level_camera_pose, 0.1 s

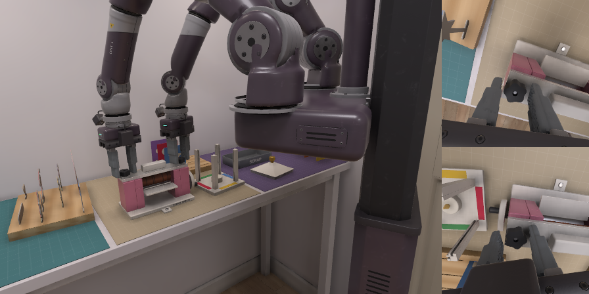R -133 265 833, 0 100 0, -58 0 -81, 38. L -270 265 736, -1 100 0, 73 0 69, 38. Base. Camera 388, -1 27 96, 100 3 0
R467566458500600500442500419038 L433566434499600500573500569038 B500500500

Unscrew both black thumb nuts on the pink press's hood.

R467566458500600500425500433038 L433566434500600501586500551038
